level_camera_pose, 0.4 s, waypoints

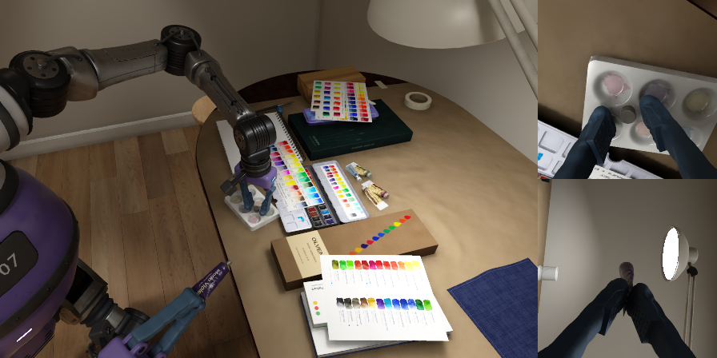R -106 496 294, 67 -27 69, -16 -96 -23, 2. L -29 697 671, 0 100 0, -88 0 47, 25. Camera 726, 0 67 74, 100 0 0
R474624324567473569484404477002 L493674418500600500412500547025

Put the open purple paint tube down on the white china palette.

R473624323567473569484404478000 L493664412500600500412500547025
